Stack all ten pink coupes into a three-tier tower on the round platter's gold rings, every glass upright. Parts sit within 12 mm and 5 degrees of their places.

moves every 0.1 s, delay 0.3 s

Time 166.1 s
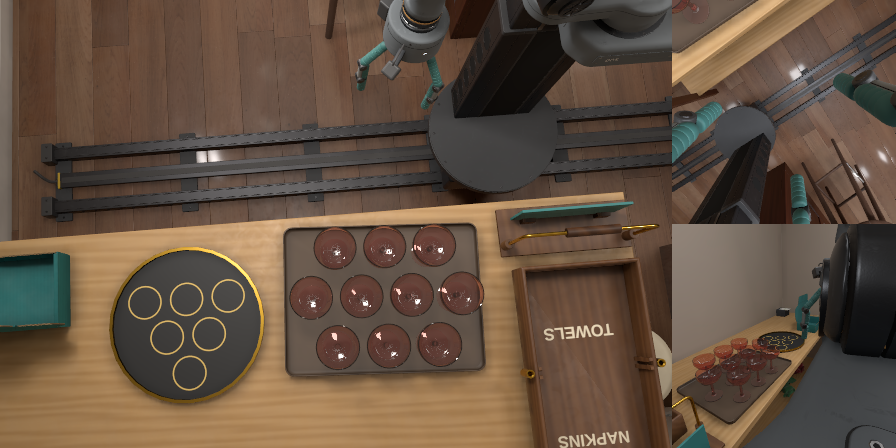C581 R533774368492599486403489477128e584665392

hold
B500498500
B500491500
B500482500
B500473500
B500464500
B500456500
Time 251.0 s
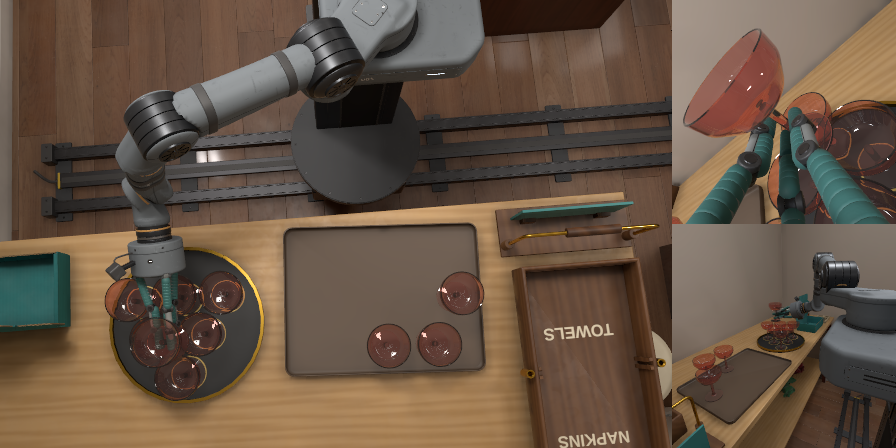C581 R422799246508532406400500492017e438721326

R500501499
R500503498500501500500
R500504497
R501503497
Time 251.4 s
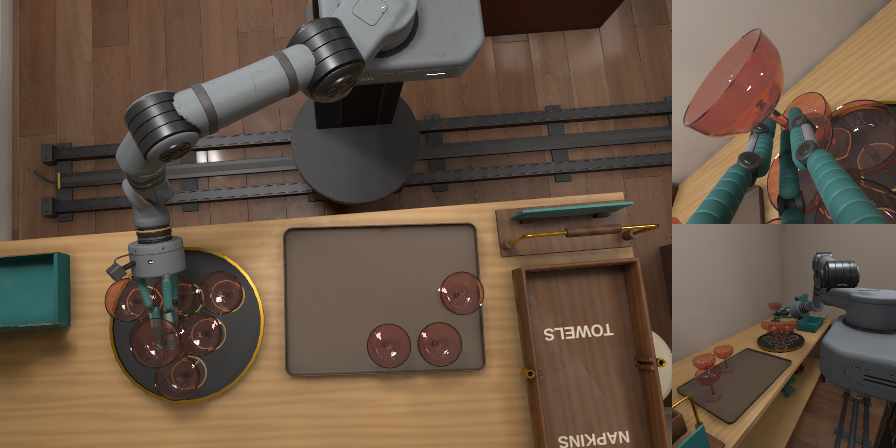C581 R423800246508533406400500491017e438721326

R500503497
R500503497
R500504497
R500504497
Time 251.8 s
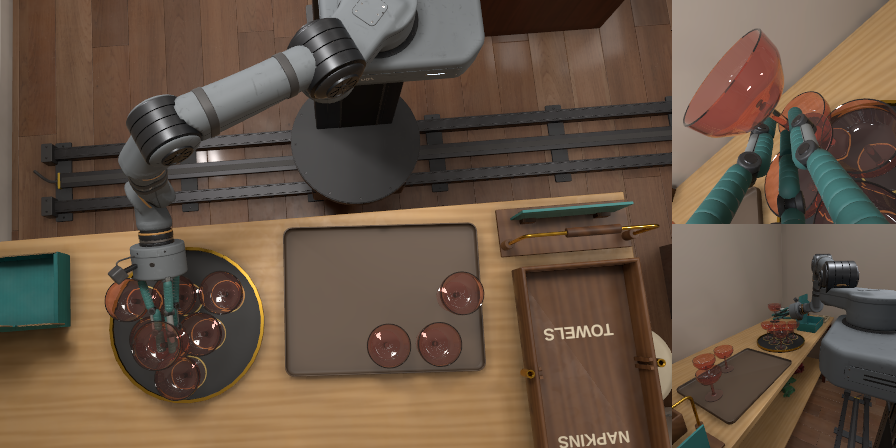C581 R423801245507533406400500492017e438723325

R500503498
R500503498
R501504498
R501504498
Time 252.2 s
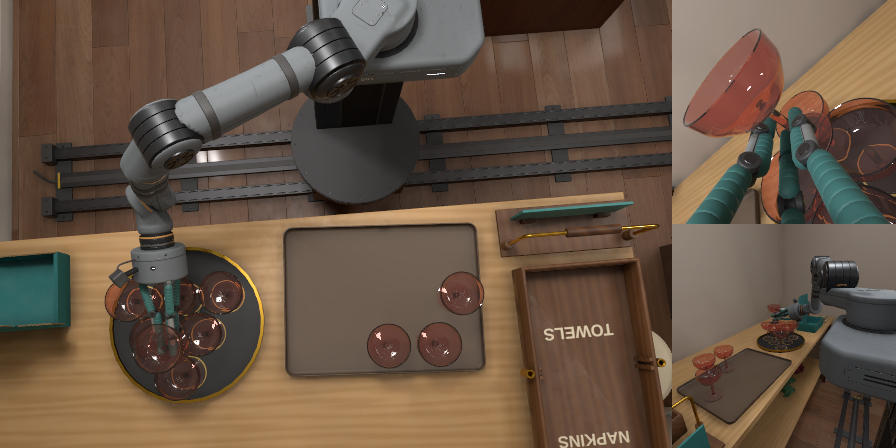C581 R423803243507533406400500492017e438725324

R500503498
R500502499
R500502500
R500502501
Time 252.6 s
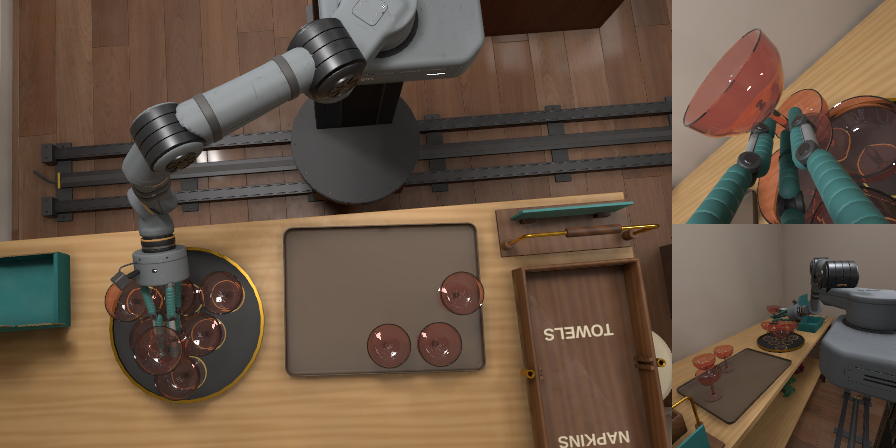C581 R423805242507533406400500492017e438726324

R500502501
R500502500
hold
R500500500
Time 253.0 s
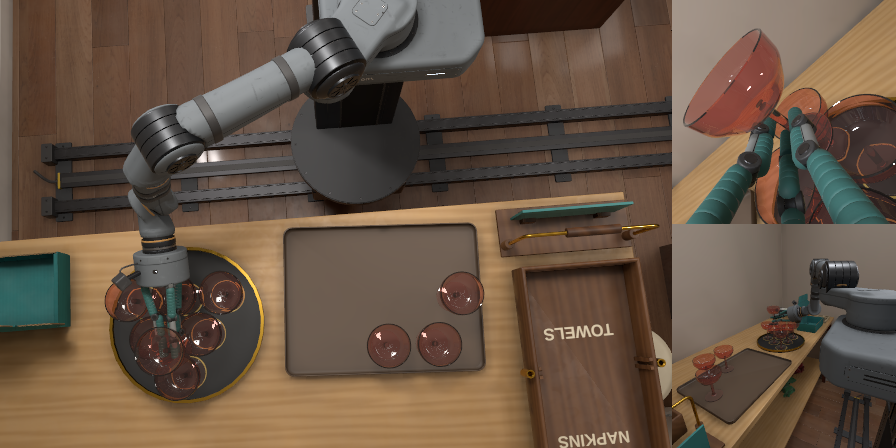C581 R423806242507533406400500492017e438728323

hold
hold
hold
hold
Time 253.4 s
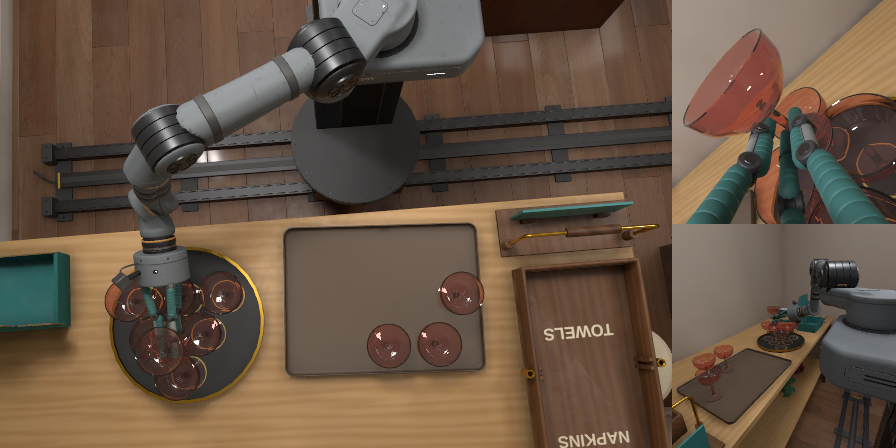C581 R423806242507533406400500492017e438728323

hold
R500500500500500500510
R500500500500500500509
hold
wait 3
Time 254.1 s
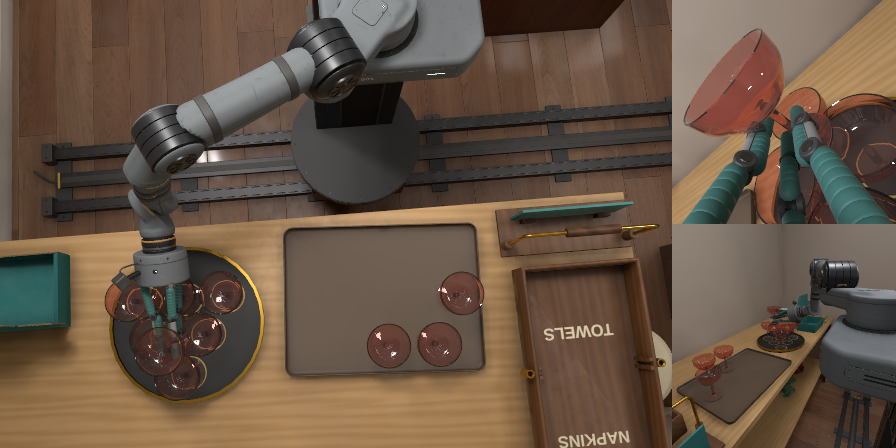C581 R423806242507533406400500492026e438728323

R501499505
R501497511
R500495518
R501494523501499500500
R508493525503497500500
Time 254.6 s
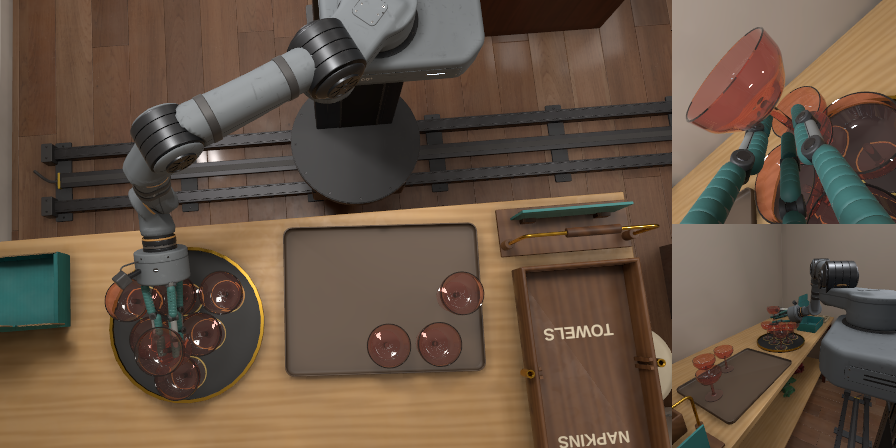C581 R423806244507533406400500492026e438727324

R519492524506494500500
R533493521508491501500
R544495518510488502500
R552498514510486502500
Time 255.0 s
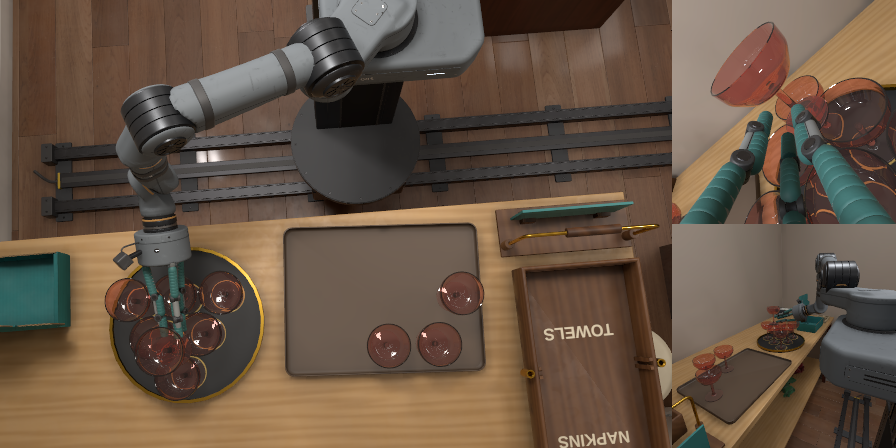C581 R426803253509536407400500490026e436722329

R554501511509485502500
R555505507508484502500
R555508505506484502500
R555511503504485502500
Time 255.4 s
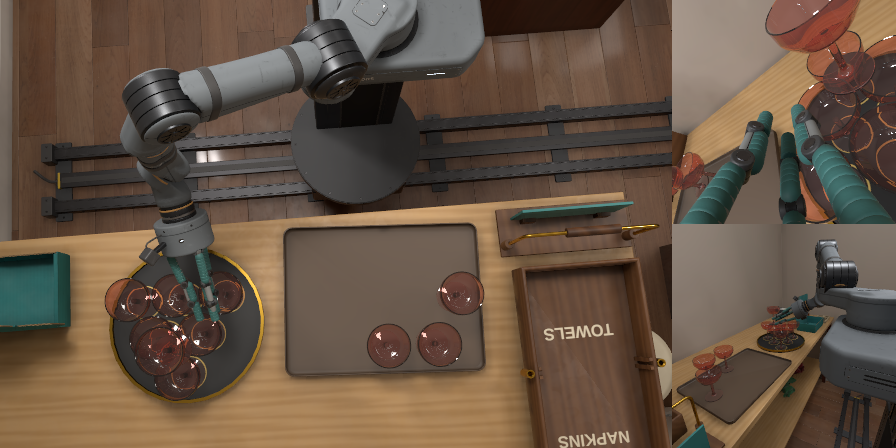C581 R445801261523548416404500474026e440709330

R553514502502486501500
R552517501501486500500
R551519500500487499500
R550521499499488498500
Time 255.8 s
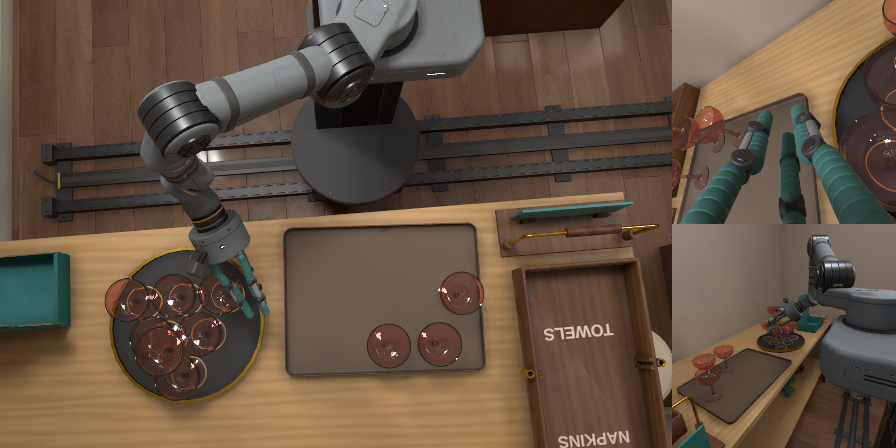C581 R468804263538556426412499453026e448705323

R549522498498488498500
R547524498497489498500
R544524499497490497500
R538522499497492497500
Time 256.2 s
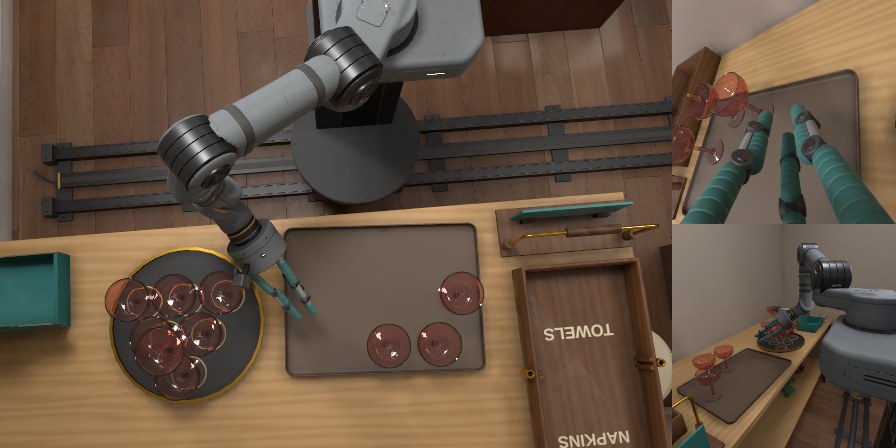C581 R492814262554554435423500436026e455716311

R530517499497494497500
R521512499498496498500
R513508500499498499500
R506504500500499500500
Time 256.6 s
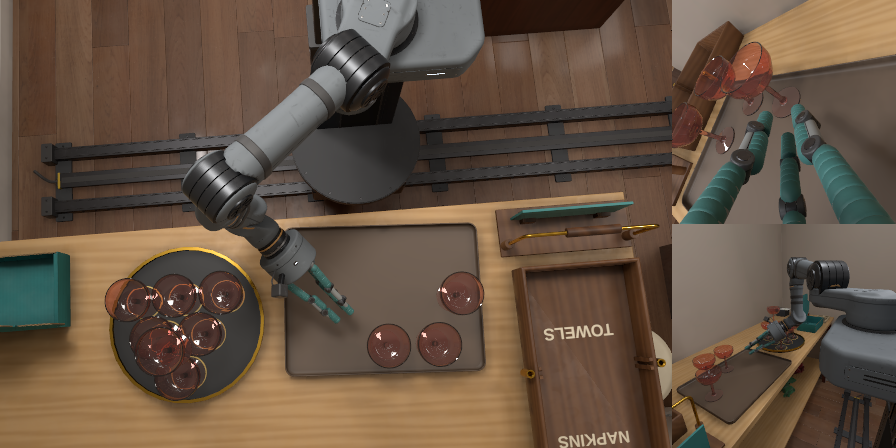C581 R509824261565548440432500426026e460729303

hold
hold
hold
hold
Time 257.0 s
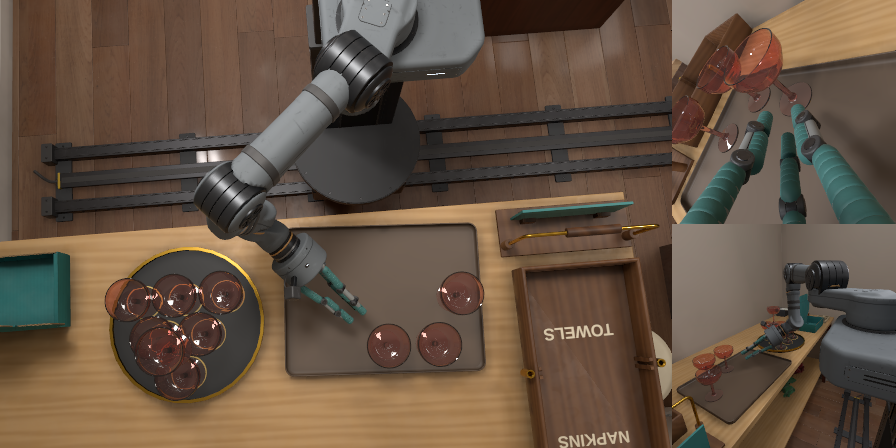C581 R513826261566547442434500425026e462732301

R502502498499500498500
R506506494497500497500
R512511488496500495500
R518514483495500494500
R524514479495500494500
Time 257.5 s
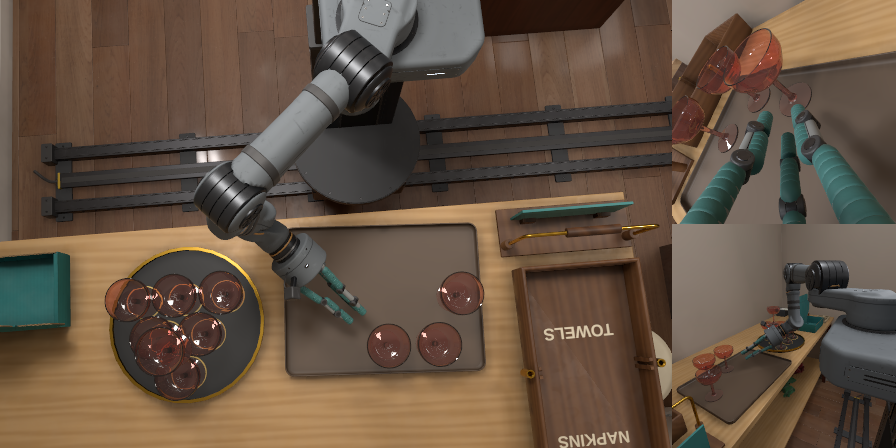C581 R513826261567546441434500425026e462733301

R526514477496501495500
R524511480497501497500
R519507484
R513504488
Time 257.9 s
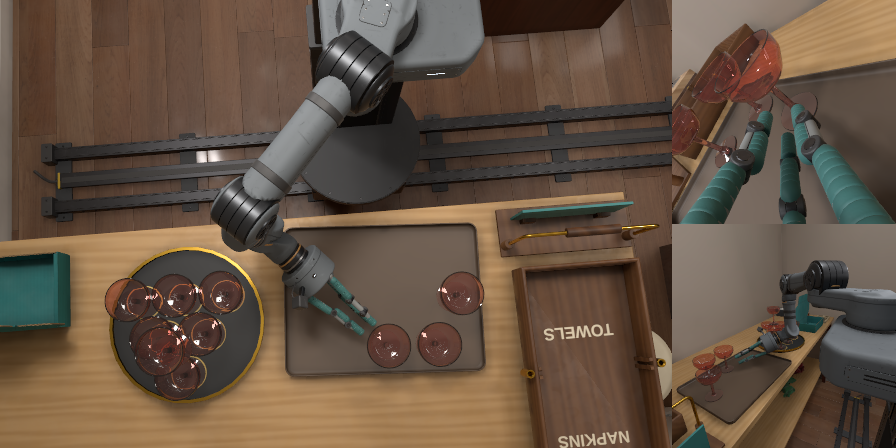C581 R520831254571536439434500424026e468746298

R509502491
R506502494
R505502496
hold
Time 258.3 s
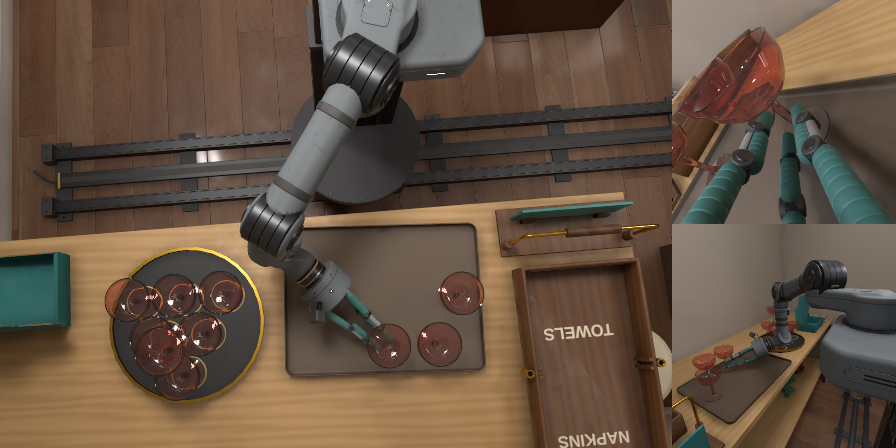C581 R528835246571532438434500425026e478752294

hold
hold
R499500500500500500474
R500500500
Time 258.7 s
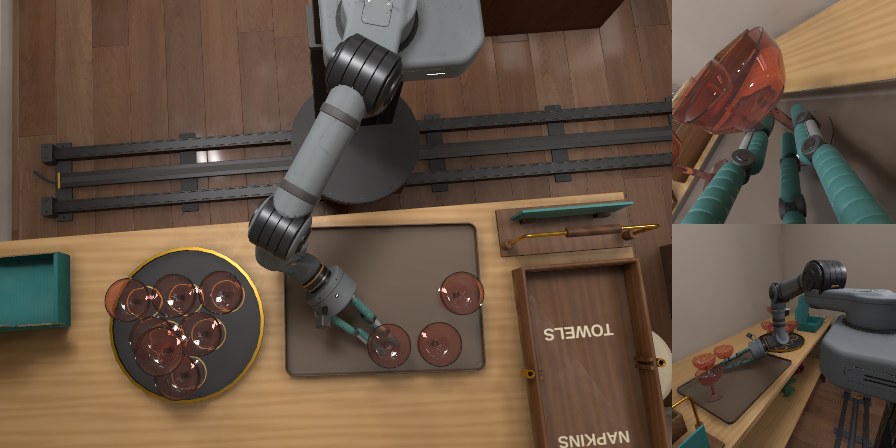C581 R531836244571533438434500425026e480753293

hold
hold
hold
hold
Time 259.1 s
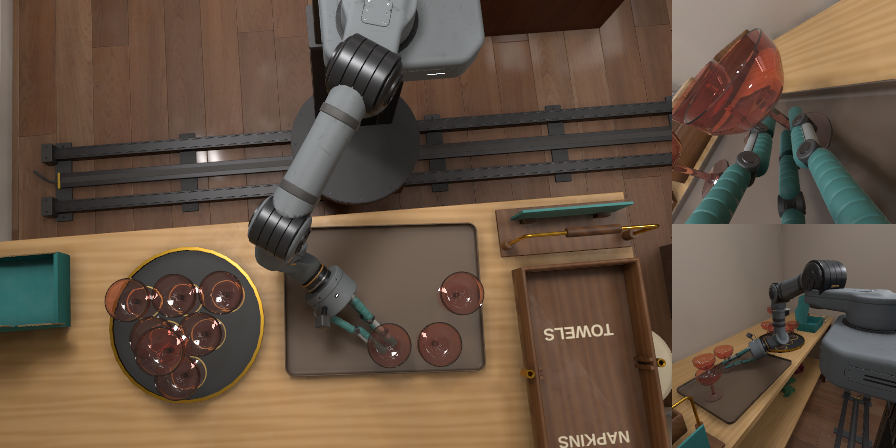C581 R530836244571533437434500425018e480753293

hold
hold
hold
hold
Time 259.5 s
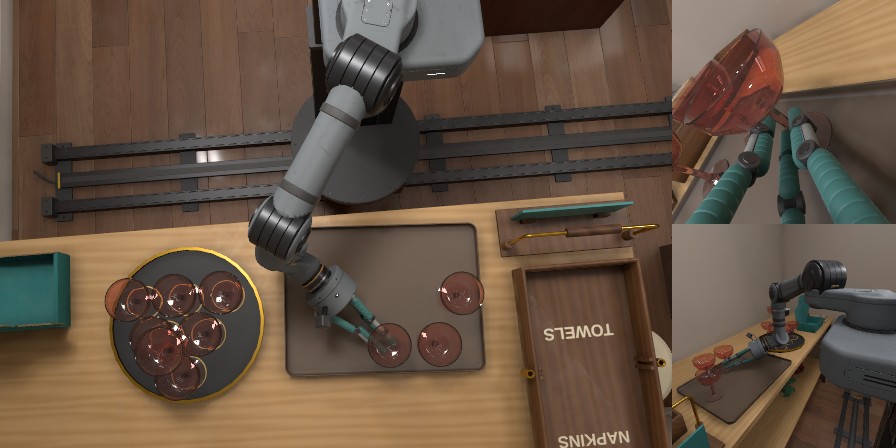C581 R530836244571533437434500425017e480753293

R498495501
R496489501
R490481502
R484475505
R475469507499501500500
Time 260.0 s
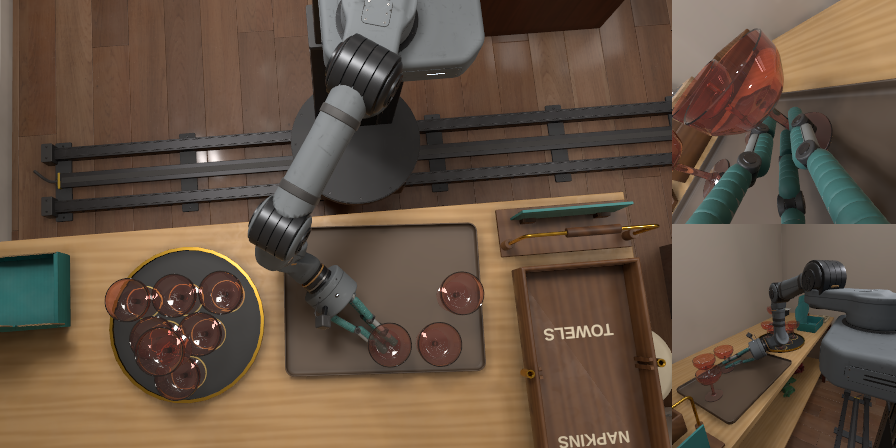C581 R530835245571533438434500425017e480752293

R469465509499502499500
R462464511500503499500
R459466513500504499500
R457469513499505499500
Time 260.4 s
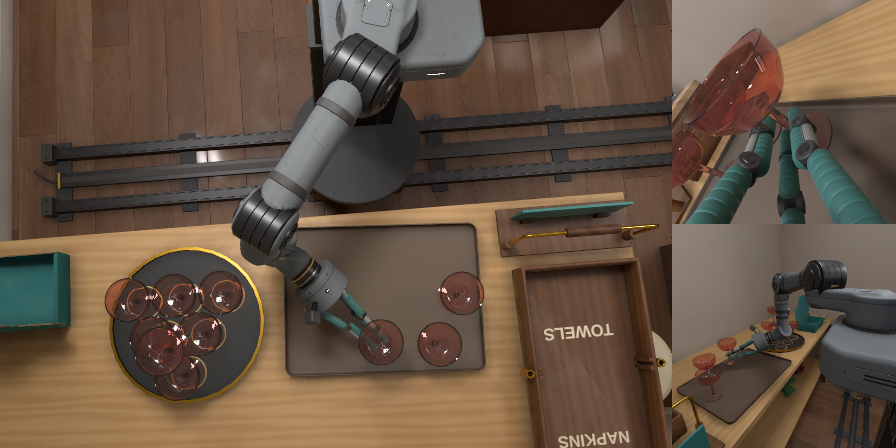C581 R524825247570533437433500426017e474741294

R455472513499506499500
R452475514499508499500
R451479515500510500500
R450483515500511500500
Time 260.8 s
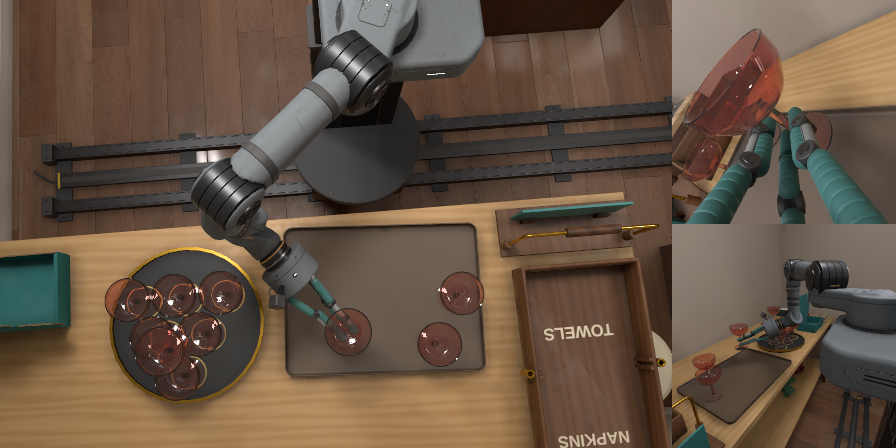C581 R504809253565533431427500431017e457724307

R449486515500511500500e471487530
R448489514499512499500e473492530
R446492513499513499500e477495530
R446495512500513500500
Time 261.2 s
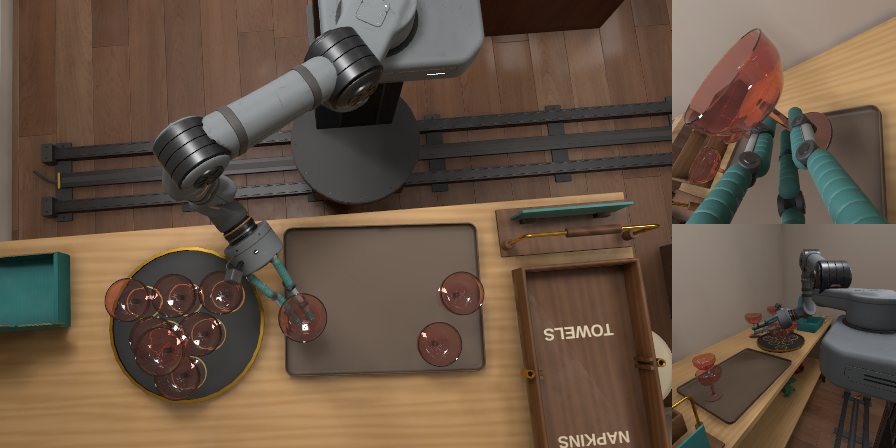C581 R483800259554533422418500443017e445716320

R446498510500513501500
R447501509500512500500
R449502507500511500500
R456503504500510500500
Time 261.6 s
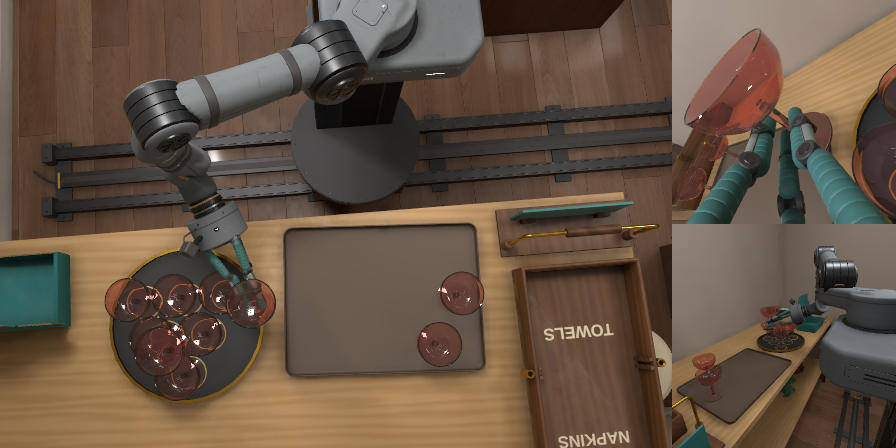C581 R462797265540532414409500458017e438715330

R466503502500508500500
R477503501500505500500
R485502500500503501500
R493500500
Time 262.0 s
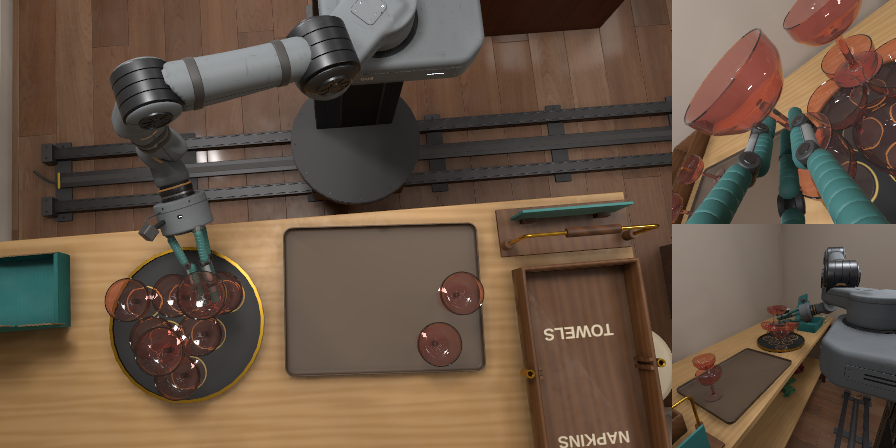C581 R441798268526532409404500473017e433716338

hold
hold
R501500500
hold
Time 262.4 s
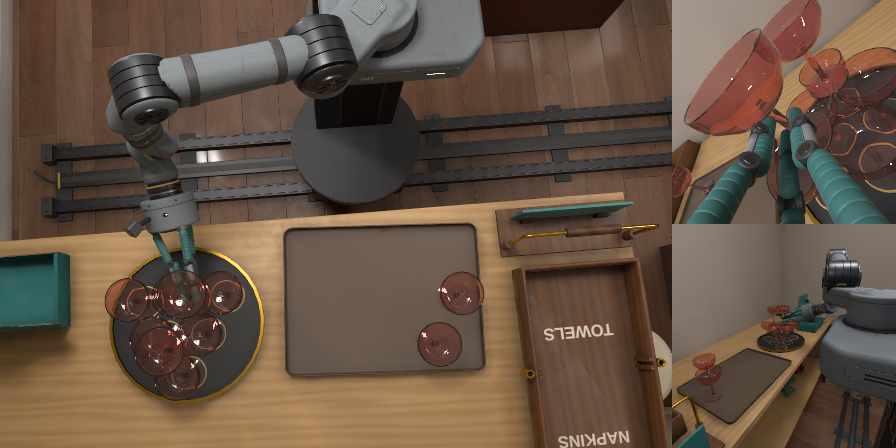C581 R433799268521532408403500478017e431718340

R500502499
R500503497
R500503496
R500503496
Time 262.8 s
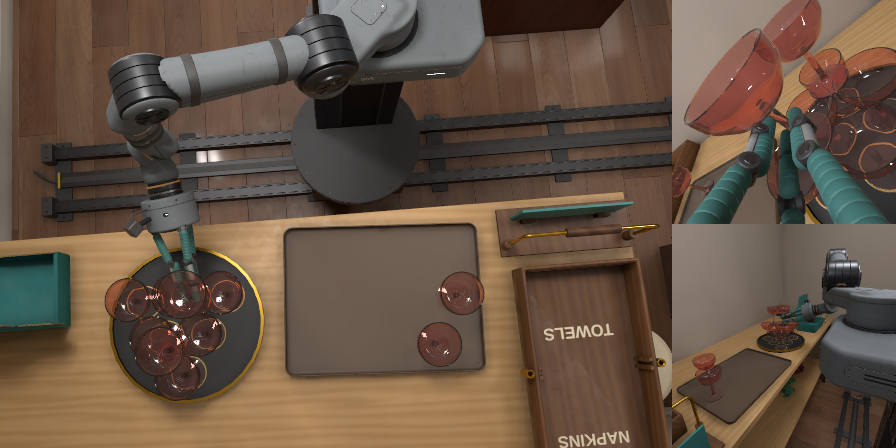C581 R434799268521533408403500478017e431718340

R499504497500501500500
R499504497
R500504497
R500504497
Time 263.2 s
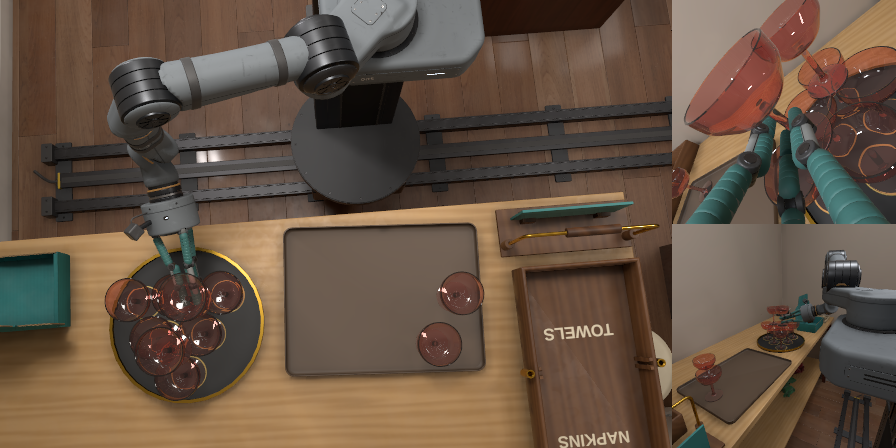C581 R434801267521532408403500478017e431719339

R500504497
R500503497
R500503497
R499504498
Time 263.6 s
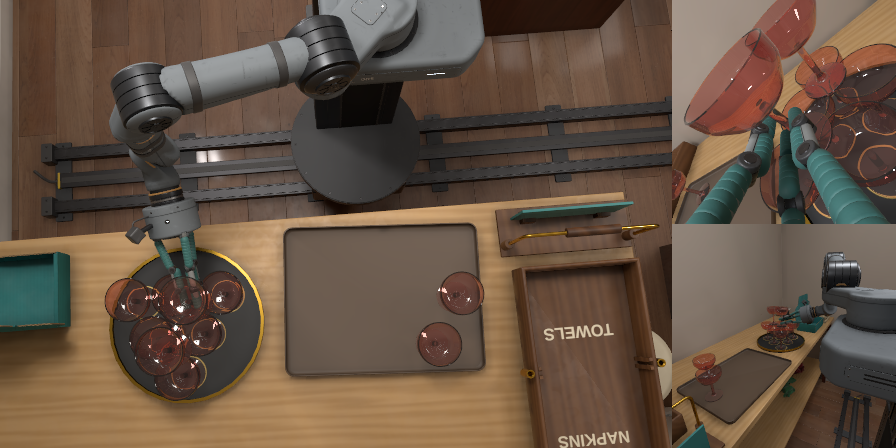C581 R433803265520532408402500478017e431722337

R499504499
R500503499
R500502500
R500502500
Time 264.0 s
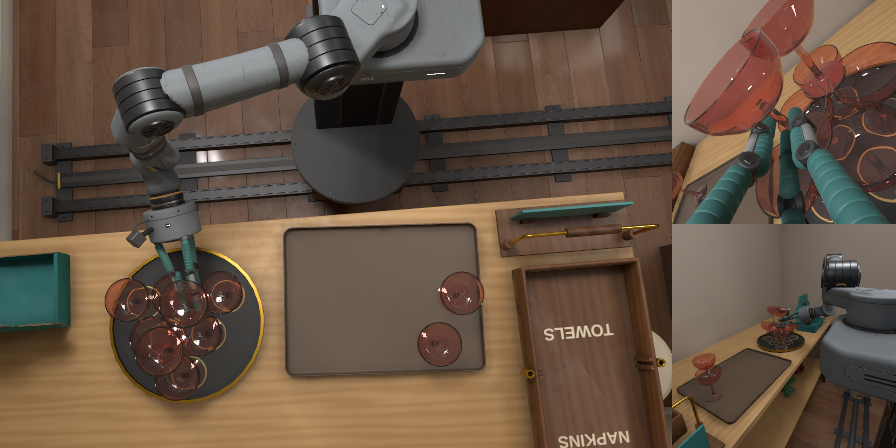C581 R433805264521533408402500478017e431723337

R500502500
R500502500
R500500500
hold
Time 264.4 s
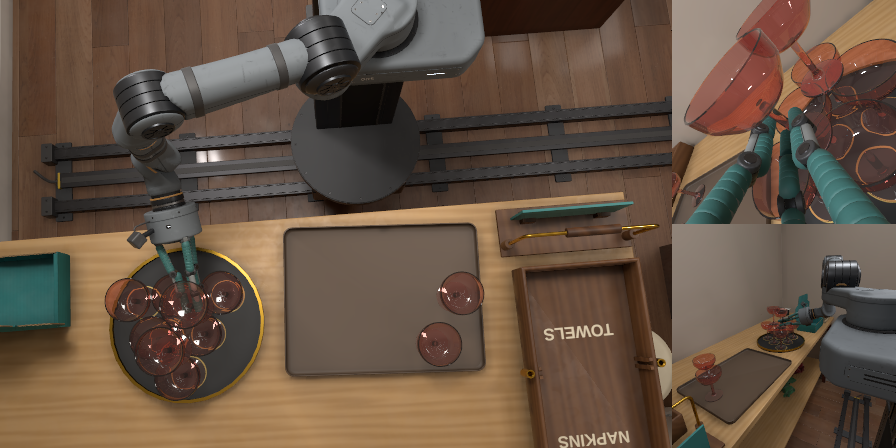C581 R433806264520532408402500478017e431724336

hold
hold
hold
hold
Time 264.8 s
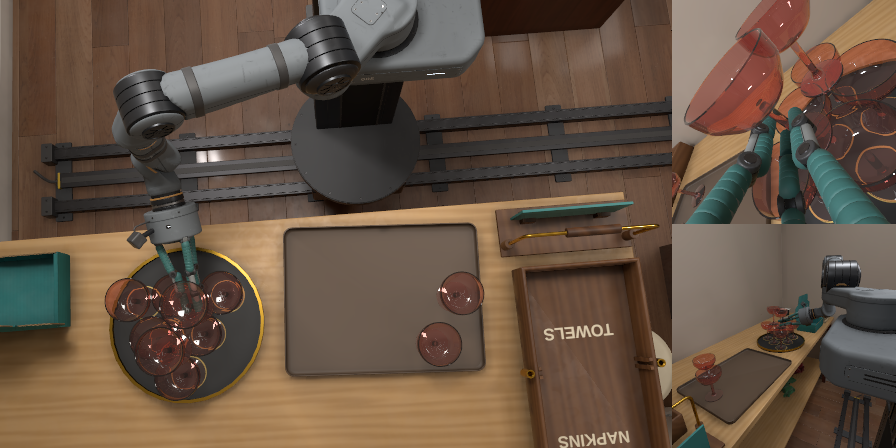C581 R433806264520533408402500478017e431724336

R500500500500500500510
R500500500500500500509
hold
hold
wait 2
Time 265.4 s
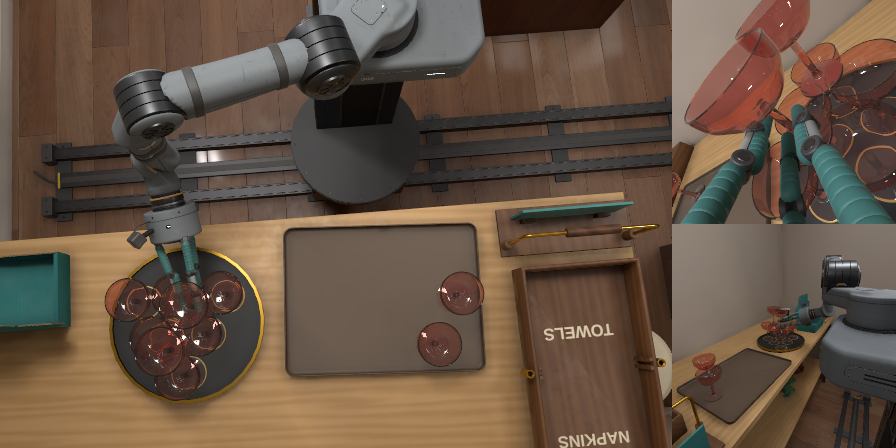C581 R433806264520533408402500478026e431724336

R500499505
R500497511
R497495518
R497494522500499500500
R506494523502497500500
R517494522505495501500
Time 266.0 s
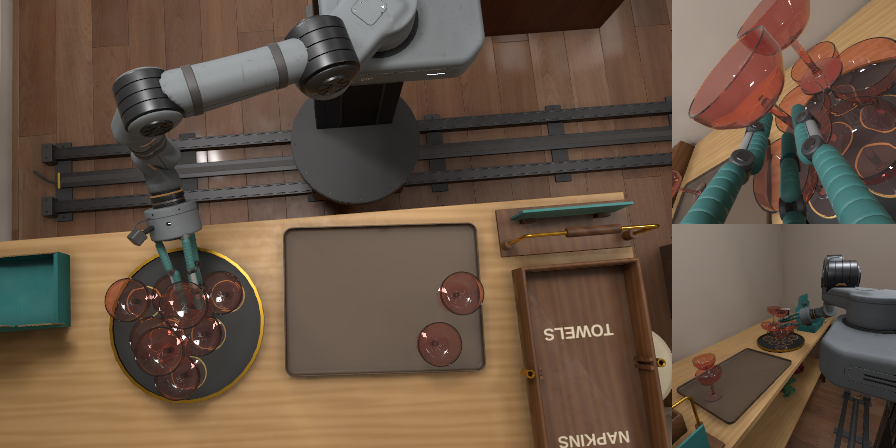C581 R433805266520533408402500479026e431723338

R531495520507491502500
R543496518509488502500
R550500516509486503500
R553504513508485504500
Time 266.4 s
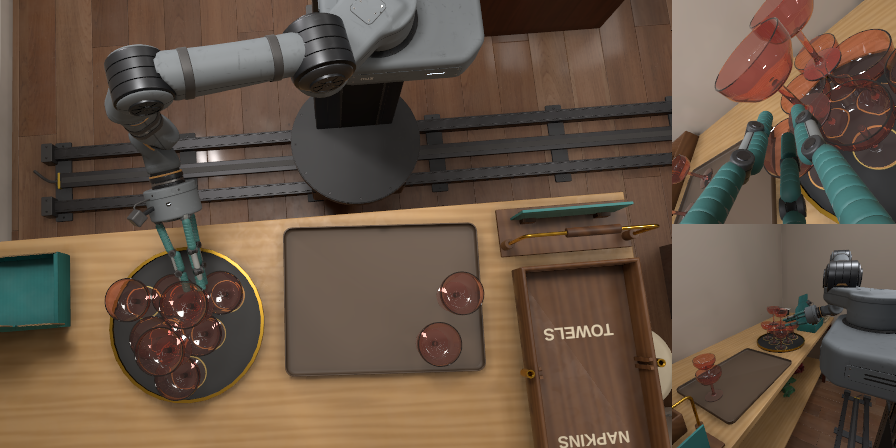C581 R436803276523536410403500475026e429718344

R554508510507485503500
R554512509506485503500
R553514507505485502500
R552515505503485501500
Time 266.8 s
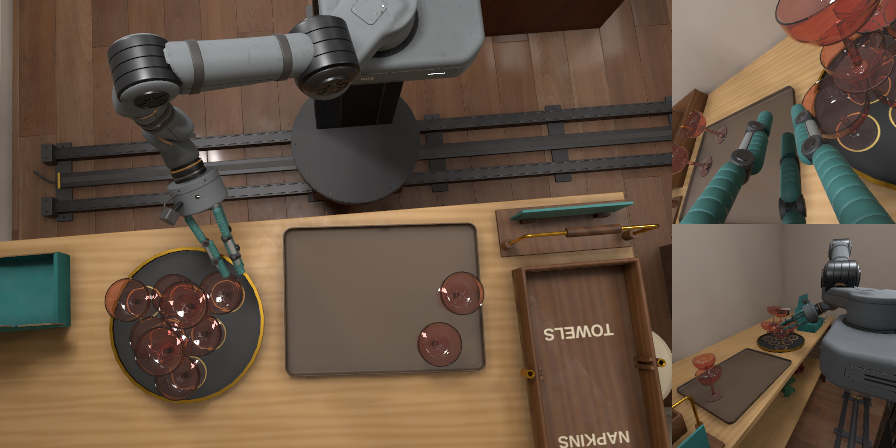C581 R459803283538549422410499456026e436707341

R553516504502485501500
R552517503501486501500
R552517501501487500500
R551516500500489499500
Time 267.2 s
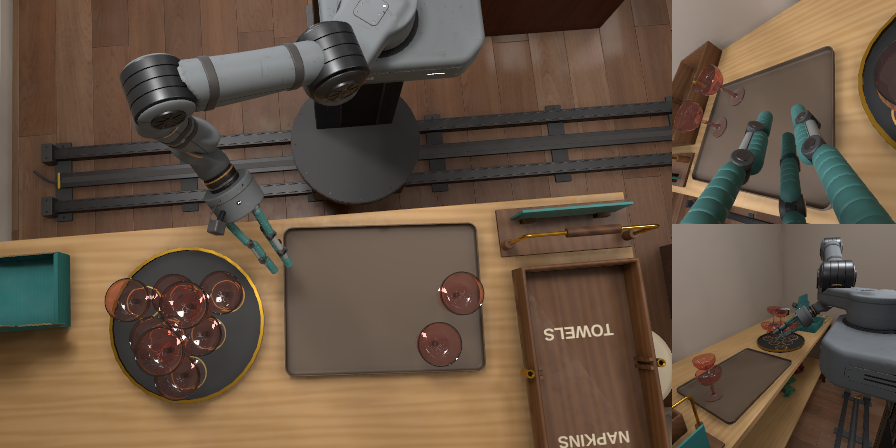C581 R481809286553555435422500437026e442710331

R552515499499489499500
R551514498499490499500
R552514497499491498500
R552513496498491497500
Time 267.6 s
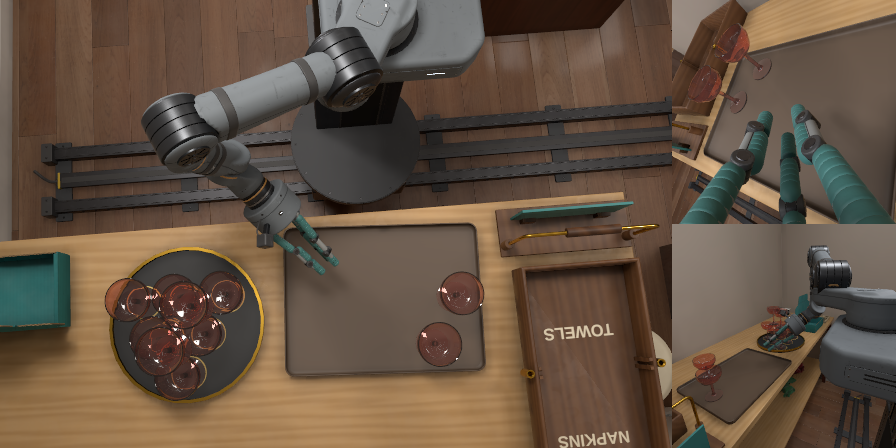C581 R501815286563555445433500425026e447716322

R550512496498491497500
R548511496498492497500
R543509496499494498500
R535507496499495498500
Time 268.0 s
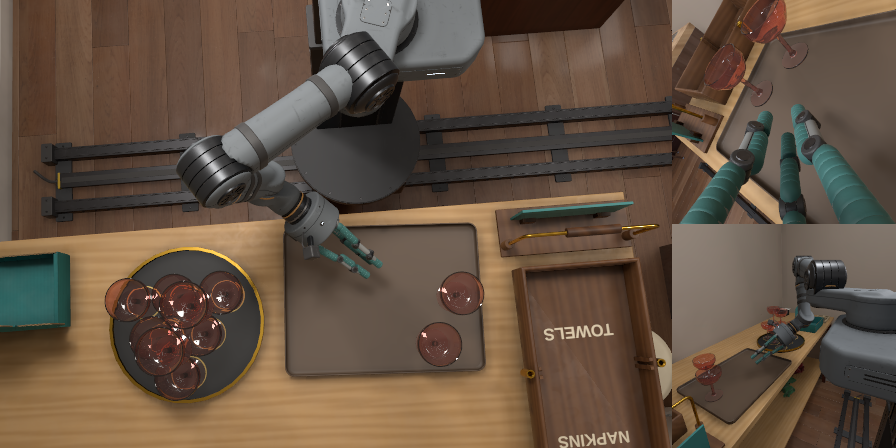C581 R524821284572551453445500416026e459726308

R524505498499497498500
R514503499499498499500
R506501499
hold
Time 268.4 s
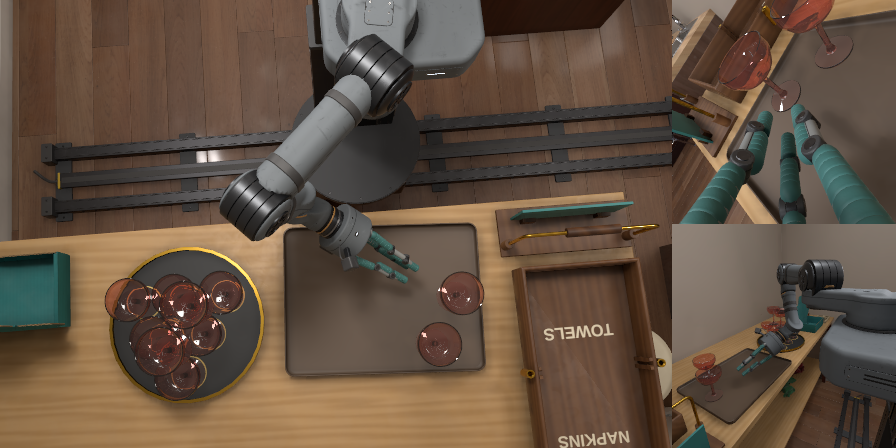C581 R543825282578548460454501411026e474734298

R500500500
hold
R500500500
R503502499499500498500
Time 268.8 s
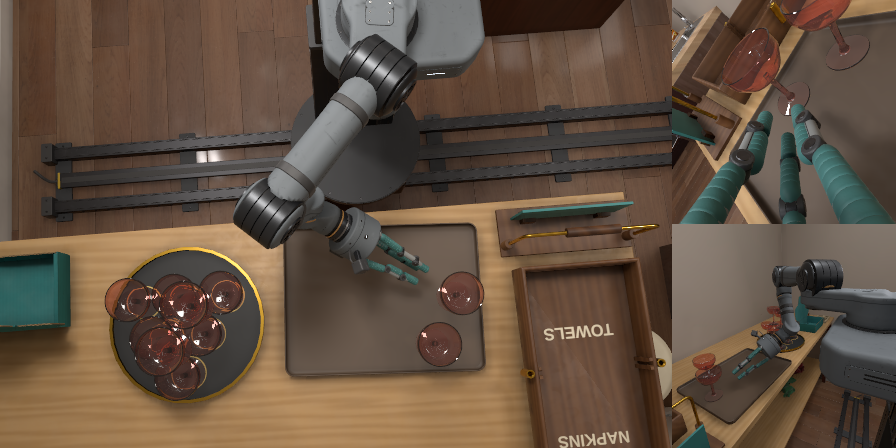C581 R546826282579547461456500410026e477735296

R508505497499500496500
R515510493498500494500
R523513489496501493500
R530515486496501493500
R532514485497500495500
